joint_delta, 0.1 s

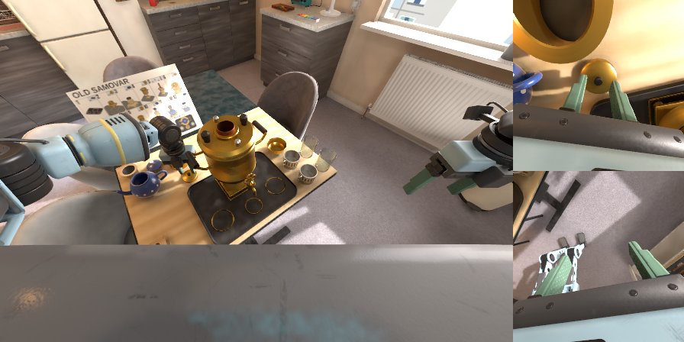R joints 127 85 -98 131 -82 97 -134, 331 -383 1053, 0 -1 -100, 0 -100 1, 88. L joints 94 39 -99 76 82 -70 46, 549 279 816, 0 1 -100, 10 -99 -1, 36. Torso joints 467. Base. Head 0 54. Camera 146 0 1376, 58 0 -81, 0 -100 0

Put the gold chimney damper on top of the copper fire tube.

L487498500495493514497500 B500500500
